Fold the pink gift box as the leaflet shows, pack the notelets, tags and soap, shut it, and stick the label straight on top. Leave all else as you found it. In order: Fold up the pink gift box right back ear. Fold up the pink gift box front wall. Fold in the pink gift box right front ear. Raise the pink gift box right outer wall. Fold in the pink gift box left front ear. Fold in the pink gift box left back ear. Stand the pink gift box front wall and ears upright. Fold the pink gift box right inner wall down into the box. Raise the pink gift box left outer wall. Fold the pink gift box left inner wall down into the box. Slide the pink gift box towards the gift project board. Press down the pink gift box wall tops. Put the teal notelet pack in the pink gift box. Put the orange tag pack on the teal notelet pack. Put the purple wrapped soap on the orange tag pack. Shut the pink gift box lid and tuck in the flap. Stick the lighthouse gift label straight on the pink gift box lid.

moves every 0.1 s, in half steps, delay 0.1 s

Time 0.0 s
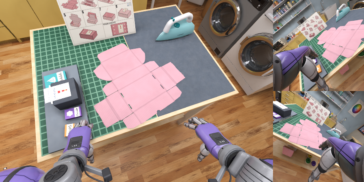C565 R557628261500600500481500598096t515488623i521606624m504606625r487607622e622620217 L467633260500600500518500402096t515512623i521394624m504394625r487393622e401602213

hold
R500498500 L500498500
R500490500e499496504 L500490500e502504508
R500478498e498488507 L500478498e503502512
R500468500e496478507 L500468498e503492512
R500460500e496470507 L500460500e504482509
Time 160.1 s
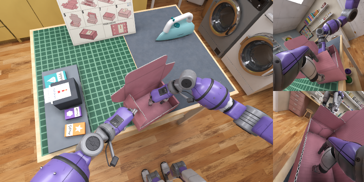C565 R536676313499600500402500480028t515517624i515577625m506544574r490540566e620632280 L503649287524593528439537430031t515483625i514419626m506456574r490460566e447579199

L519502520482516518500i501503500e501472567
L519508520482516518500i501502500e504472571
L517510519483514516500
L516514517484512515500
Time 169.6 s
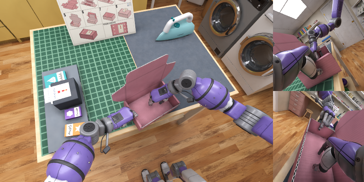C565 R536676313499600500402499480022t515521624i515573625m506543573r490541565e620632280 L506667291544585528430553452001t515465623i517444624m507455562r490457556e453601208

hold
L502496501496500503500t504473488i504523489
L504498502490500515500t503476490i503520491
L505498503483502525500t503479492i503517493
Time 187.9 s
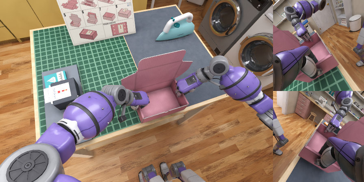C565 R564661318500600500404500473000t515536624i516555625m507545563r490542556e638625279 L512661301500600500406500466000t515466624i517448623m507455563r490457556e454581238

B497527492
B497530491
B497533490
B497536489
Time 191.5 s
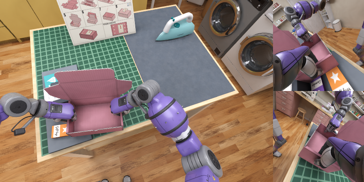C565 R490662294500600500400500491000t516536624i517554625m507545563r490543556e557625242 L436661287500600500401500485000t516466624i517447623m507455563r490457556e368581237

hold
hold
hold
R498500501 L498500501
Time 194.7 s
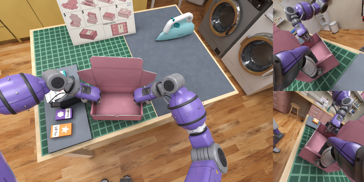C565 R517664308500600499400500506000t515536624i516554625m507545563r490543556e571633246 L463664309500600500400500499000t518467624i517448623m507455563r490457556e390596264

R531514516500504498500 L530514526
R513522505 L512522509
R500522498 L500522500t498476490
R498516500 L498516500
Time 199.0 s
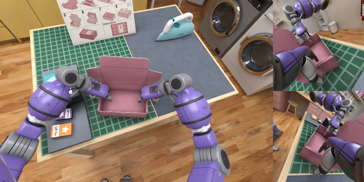C565 R523666311500600501400500508040t515509624i515584625m507544577r490540566e572633246 L468667314500600500400500501040t515491624i515416626m506456574r490460566e409634255

R496454499m499501505 L504446501m500501500
R496430499m500499496 L504430499e509480515
R500430494499514502500m500498494 L483430485501486498500e485500494
R504450485501534504500m500498493 L449450464501464496500
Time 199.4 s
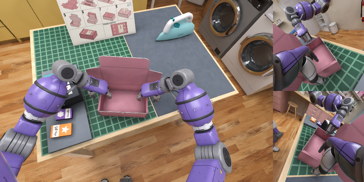C565 R522655311500600500400500509040t515509624i515584625m506545580r490540566e573629247 L468655314500600500400500501039t515491624i515416626m506457574r490460566e408631257

R508464477503548505500m500499496 L421466447501448494500
R508466475503552505500 L414468441501444494500
R510466476502552507500 L416468441500442494500
R510468476502552507500e530496448 L417470446500442494500
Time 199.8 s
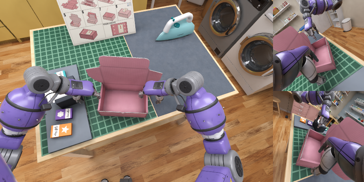C565 R524647306497600502409497541040t515509624i515584625m506543575r490540566e581628237 L453647303503600503406504465039t515491624i515416626m506457574r490460566e391638242

R510468476502552507500 L417470446501442494500e446524422
R510468476502554507500 L417466444501444494500e512558431
R507478481501538504500 L439476457501460496500e552562458
R504490491500520502500 L470494480498478500500e544538482
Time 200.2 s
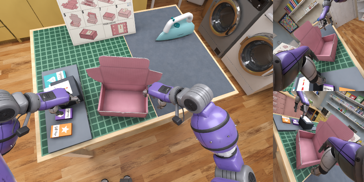C565 R526640302494600506431491571040t515509624i515584625m506543574r490540566e586627228 L436640292507600507428510431039t515491624i515416626m506457574r490460566e390648228

L494502499498494501500
R500502502500500500500
hold
hold
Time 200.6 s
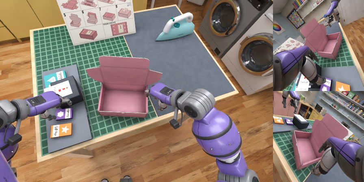C565 R526640301494600506434491574040t515509624i515584625m506543574r490540566e586627228 L434640291507600507432509427039t515491624i515416626m506457574r490460566e391649228

hold
hold
Lt500503500i501496500m500500505
Lt500510501i504489501m499496523
Lt500517500i505485500m499473544
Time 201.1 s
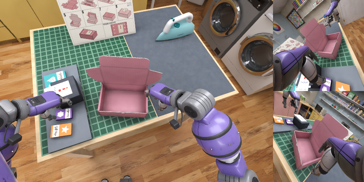C565 R526640301494600506434491574040t515509624i515584625m506543574r490540566e586627228 L434640291506600506432509427042t515492624i515414626m506457577r490460566e391649228

Lt500518498i506486499m500448544
Li502489498m501442527
Li504493499m501465507
Lm501483499
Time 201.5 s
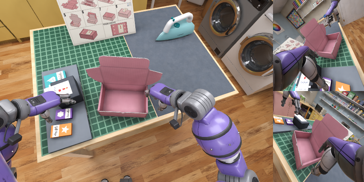C565 R526640301494600506434491574040t515509624i515584625m506543574r490540566e586627228 L434640291506600506432509427096t515511623i521396625m506403626r490460566e391649228

hold
Lm500496500
hold
hold
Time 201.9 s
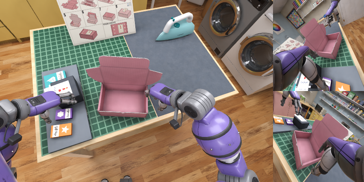C565 R526640301494600506434491574040t515509624i515584625m506543574r490540566e586627228 L434640291506600506432509427096t515512623i524396625m506393625r490460566e391649228

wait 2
Rt500499500i500502501m500500501
Rt500494501i501508501m499501513r500499506
Rt500487501i503513501m498516536r499500526
Rt500482499i505514500m498547547r498526551
Rt500485497i505513498m499559535r498563548
Ri503508498m500546514r498565527
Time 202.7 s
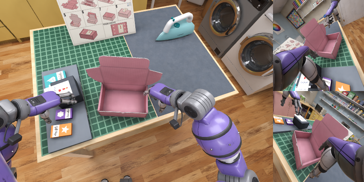C565 R526640301494600506434491574077t515494625i519600626m504571620r489550607e586627228 L434640291506600506432509427096t515512623i524396625m506393625r490460566e391649228

Rt500496499m500522501
Rm500508500
Rm500503500r500504499
hold
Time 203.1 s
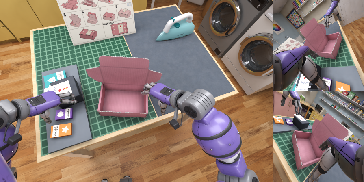C565 R526640301494600506434491574096t515487623i521606624m504606625r487606622e586627228 L434640291506600506432509427096t515512623i524396625m506393625r490460566e391649228

hold
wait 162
L466470520507500496500
L430438538515500489500
L411420549520500487500
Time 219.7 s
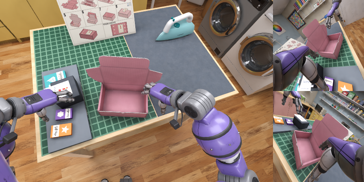C565 R526640301494600506434491574096t515488623i521606624m504606625r487607621e586627228 L428633295510599511432515428096t515512623i524396625m506393625r490460566e388646230

L415422548522500487500
L418424547521500489500
L418426547521500489500
L415424548520500487500
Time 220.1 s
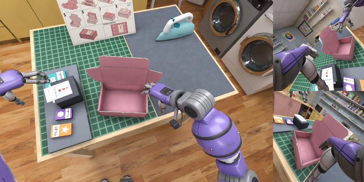C565 R526640301494600506434491574096t515488623i521606624m504606625r487607621e586627228 L410617305519595526434532432096t515512623i524396625m506393625r490460566e382638235

L422428546519500489500
L449454528512498493500
L481482510
hold
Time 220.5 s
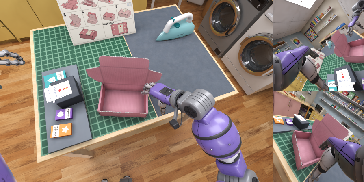C565 R526640301494600506434491574096t515488623i521606624m504606625r487607621e586627228 L399607312524591534436542435096t515512623i524396625m506393625r490460566e379632239

L502500500502500500500
hold
hold
hold
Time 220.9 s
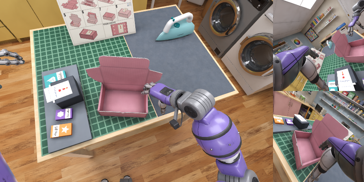C565 R526640301494600506434491574096t515488623i521606624m504606625r487607621e586627228 L400607312524590535436542435096t515512623i524396625m506393625r490460566e379632239

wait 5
L504498501502502500500
L510494502505506497500
L519488505510510494500e503500503
L527482507513512491500e498500500
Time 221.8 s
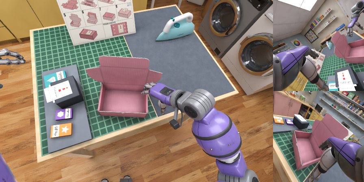C565 R526640301494600506434491574096t515488623i521606624m504606625r487607621e586627228 L402606312527589537435545440096t515512623i524396625m506393625r490460566e380632239

L533476507517516490500e497498497
L540470506522520487500e497500497
L548462506525522482500e497498497
L550458507527522476500e495500497
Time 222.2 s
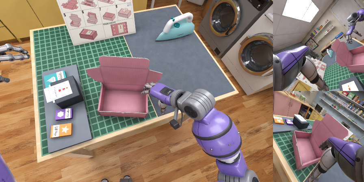C565 R526640301494600506434491574096t515488623i521606624m504606625r487607621e586627228 L409600314538581544432557453096t515512623i524396625m506393625r490460566e379632239

L550448505528522470500e495498497
L549444502529522466500e495500495
L543436501529520460500e495500495
L534432503526514455500e493500494
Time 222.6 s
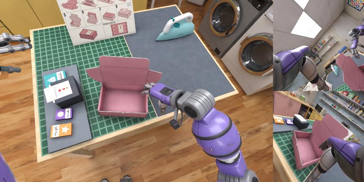C565 R526640301494600506434491574096t515488623i521606624m504606625r487607621e586627228 L422586315564557551444580481096t515512623i524396625m506393625r490460566e378631238

L523430508521508450500e493500494
L511430515518504445500e494500492
L494436525511498441500e494500492
L475446539502490436500e494500492
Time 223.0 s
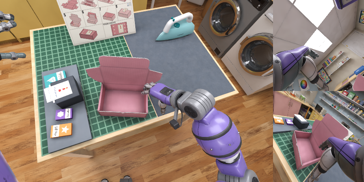C565 R526640301494600506434491574096t515488623i521606624m504606625r487607621e586627228 L425570318581522554478597493096t515512623i524396625m506393625r490460566e376630237

L460464552491482438500e494502490
L445486568480476441500e494500490
L437514583469470444500e494500492
L434544595455466449500e493498494
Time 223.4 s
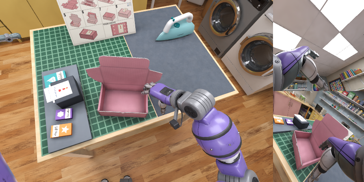C565 R526640301494600506434491574096t515488623i521606624m504606625r487607621e586627228 L416565329577498564516597484096t515512623i524396625m506393625r490460566e375630235

L443570595446464455500e493496496
L458576584441466464500e495492503
L477580573437470471500e498488510
L492566556444472477500
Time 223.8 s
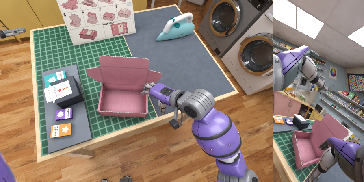C565 R526640301494600506434491574096t515488623i521606624m504606625r487607621e586627228 L404581350558508581553572455096t515512623i524396625m506393625r490460566e373628236

L503552536450474485500
L508550525452474488500
L504552516450474493500e502474523
L498554508450474502500e502468525
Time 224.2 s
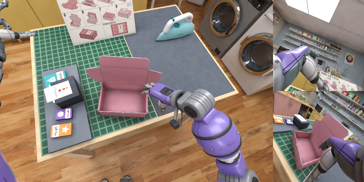C565 R526640301494600506434491574096t515488623i521606624m504606625r487607621e586627228 L405593356545532583568548444096t515512623i524396625m506393625r490460566e374624240

L487556503449474514500e505470528
L482558499445480527500e512472532
L479556495439486538500e516468535
L481546487440496540500e518466536
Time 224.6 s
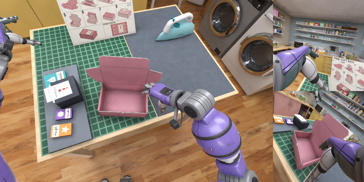C565 R526640301494600506434491574096t515488623i521606624m504606625r487607621e586627228 L401606356525568569570537439096t515512623i524396625m506393625r490460566e376618246

L485540480442504539500e517470531
L490532477446510534500e517474529
L493524471449514530500e518474527
L498518468454518525500e515476522
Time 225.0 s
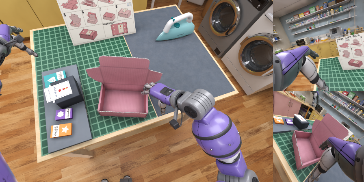C565 R526640301494600506434491574096t515488623i521606624m504606625r487607621e586627228 L398615349507593536557526422096t515512623i524396625m506393625r490460566e380613252

L500512469457518522500e513476520
L499510471462518519500e512478518
L503506472467518514500e511482515
L502500476474514512500e510484511
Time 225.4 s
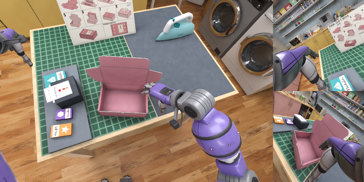C565 R526640301494600506434491574096t515488623i521606624m504606625r487607621e586627228 L397617343498599512545511411096t515512623i524396625m506393625r490460566e382609255

L503500480479512509500e508488510
L502498486484510506500
L501502490489506503500
L501498496
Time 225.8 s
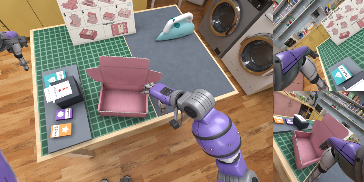C565 R526640301494600506434491574096t515488623i521606624m504606625r487607621e586627228 L397617338492600497537500407096t515512623i524396625m506393625r490460566e383606257

hold
hold
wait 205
L499546506497500505500
L497592514495500511500
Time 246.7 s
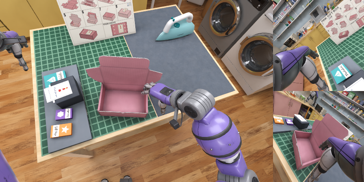C565 R526640301494600506434491574096t515488623i521606624m504606625r487607621e586627228 L398617338492600497537500407096t515512623i524396625m506393625r490460566e383607257

L497618518494500515500
L497614518494500515500
L498614514494500515500
L497616514497500514500
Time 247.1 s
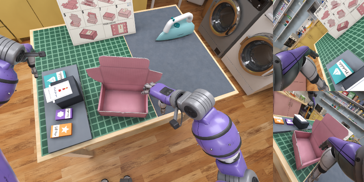C565 R526640301494600506434491574096t515488623i521606624m504606625r487607621e586627228 L396641342482598492537499407096t515512623i524396625m506393625r490460566e387616256

L498616510498500510500
L499604506
L500570502
L500524500
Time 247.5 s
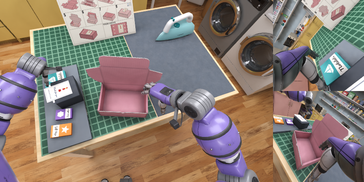C565 R526640301494600506434491574096t515488623i521606624m504606625r487607621e586627228 L396661343476597490537499407096t515512623i524396625m506393625r490460566e390623255

hold
hold
hold
hold
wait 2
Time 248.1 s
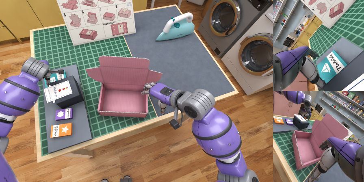C565 R526640301494600506434491574096t515488623i521606624m504606625r487607621e586627228 L396664343476597490537500407096t515512623i524396625m506393625r490460566e391624254

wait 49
L497500495506500483500e477502484
L492500492512500468500
L490500491511498474500
hold
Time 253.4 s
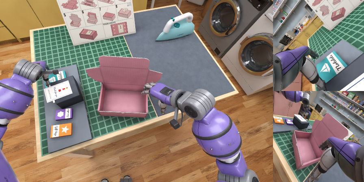C565 R526640301494600506434491574096t515488623i521606624m504606625r487607621e586627228 L395665342491599496537500407096t515512623i524396625m506393625r490460566e386625250

hold
hold
hold
hold
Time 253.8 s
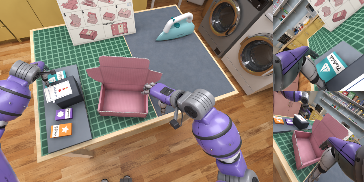C565 R526640301494600506434491574096t515488623i521606624m504606625r487607621e586627228 L395665342492600497538500407096t515512623i524396625m506393625r490460566e385626250

hold
hold
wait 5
L500522500t500496501i500501500m500501500
L500542500t500488502i500507501m500507500
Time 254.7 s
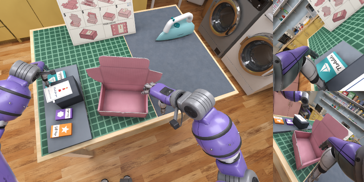C565 R526640301494600506434491574096t515488623i521606624m504606625r487607621e586627228 L395666342492600497538500407096t515512623i524397625m506394625r490460566e386626249

L500542498t500483501i500511500m500512500
L500522500t500486501m500512500
L500510500t500489500i500504498m500512500
Lt500502500i500492499m500512500
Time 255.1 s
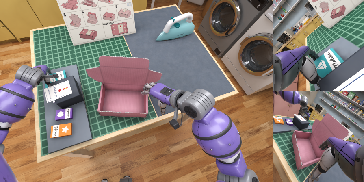C565 R526640301494600506434491574096t515488623i521606624m504606625r487607621e586627228 L395672342492600496538500407077t515498624i524406625m506406625r490460566e387628249

Lt500492501i500502501m500502500r500500499
L500502500t501479500i499509501m500506500r500500497
Lt502465497i499517501m500509499
L500500500t502466496i499514500m500514499r500500497
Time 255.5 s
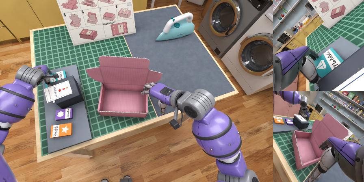C565 R526640301494600506434491574096t515488623i521606624m504606625r487607621e586627228 L395672342492600496538500407074t515496625i524407626m506406625r490460564e387628249

L500492502t502468496r500500497
L500480502i499515500m500516498r500500497
L500458502t501470496r500500497
L500448500r500500497
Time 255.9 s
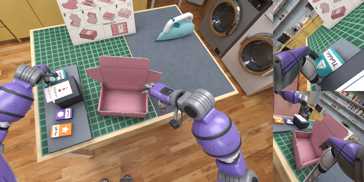C565 R526640301494600506434491574096t515488623i521606624m504606625r487607621e586627228 L395669342492600496538500407073t515494625i524406625m506406625r490460561e387628249

L500462500
Li499515501m500515499r500499497
L500498500
hold
